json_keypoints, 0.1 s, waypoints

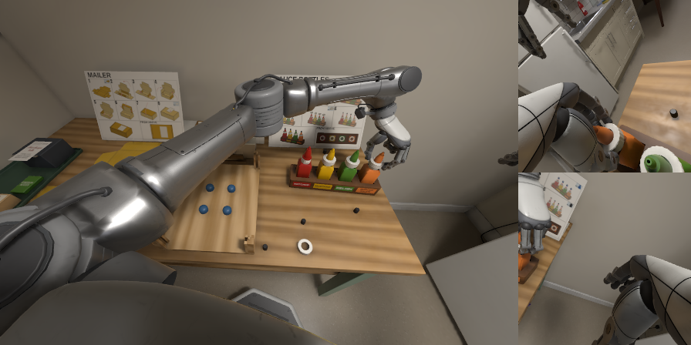R 538 -440 247, 0 0 -100, 100 0 0, 104, tips 9 -10 133, 25 112 135, 6 113 135, -11 113 131. L 640 -212 133, 0 1 -100, 39 92 1, 38, tips 14 -22 134, 26 -76 136, 6 -76 136, -11 -47 60. Base. Camera 130 21 535, 62 22 -75, 33 -94 0
{"right": {"points": [538.7, -440.4, 366.6, 476.6, -440.3, 246.7, 600.3, -440.3, 246.4], "thumb": [8.8, -10.0, 133.1], "index": [24.9, 112.2, 134.9], "middle": [6.5, 112.7, 135.3], "ring": [-11.4, 113.1, 131.3]}, "left": {"points": [640.0, -212.5, 252.6, 650.9, -184.9, 132.8, 628.6, -238.3, 132.4], "thumb": [13.9, -21.9, 134.0], "index": [26.2, -76.4, 135.6], "middle": [6.3, -75.6, 135.9], "ring": [-10.7, -46.9, 60.2]}, "base": [0.0, 0.0, 0.000]}

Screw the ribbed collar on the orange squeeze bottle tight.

{"right": {"points": [538.5, -439.3, 366.9, 476.6, -439.4, 247.0, 600.3, -439.4, 246.9], "middle": [6.5, 112.7, 135.4]}, "left": {"points": [639.7, -211.2, 253.3, 641.6, -178.0, 133.5, 637.9, -243.1, 133.1], "thumb": [12.8, -18.3, 134.1], "index": [26.2, -80.9, 135.6], "middle": [6.3, -79.6, 135.9], "ring": [-10.7, -47.0, 60.2]}, "base": [0.2, -0.8, 0.000]}
